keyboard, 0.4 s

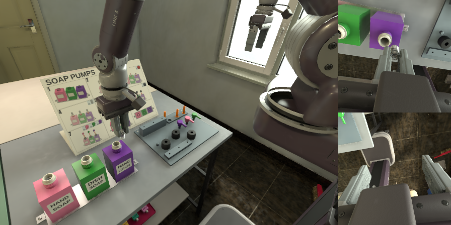R 379 157 782, 0 100 0, 73 0 68, 94. L -132 344 409, 0 100 1, 74 -1 67, 16. Base. Camera 519, 3 55 83, 100 -5 0

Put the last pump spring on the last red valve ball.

L> a16 f3 s11 x2
